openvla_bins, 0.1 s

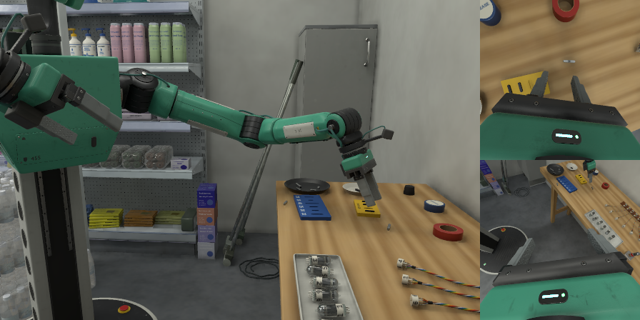R -241 -48 601, 55 46 70, 82 -14 -55, 110. L 343 99 965, 36 93 -3, -56 19 -81, 48. Camera 381, 0 -97 -23

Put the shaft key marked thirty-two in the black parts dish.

128 128 128 128 128 128 255 133 137 121 128 120 127 111
